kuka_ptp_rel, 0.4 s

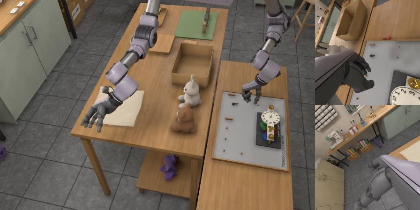R joints 48 -1 53 140 68 -34, 775 -276 355, 87 -8 -49, -31 -86 -40, 96, tips 15 -12 123, 26 105 124, 5 106 125, -16 106 122, -40 102 103. L joints -31 21 122 39 -85 -114, 222 308 133, 33 17 -93, 44 84 31, 24, tips 15 -27 124, 22 -67 125, 5 -67 125, -11 -40 66, -27 -37 60. Torso joints 675. Base. Camera 1362 305 1305, -61 -29 -74, -36 93 -6

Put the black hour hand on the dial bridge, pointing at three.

R: PTP_REL {A1 0.40, A2 -0.02, A3 -0.57, A4 -0.07, A5 -0.19, A6 0.19}
L: PTP_REL {A1 0.28, A2 0.06, A3 -0.13, A4 0.08, A5 -0.07, A6 0.02}
L: GRIP(24.6)
SET_base({forward -105.9, left -4.3, turn_left -13.08})
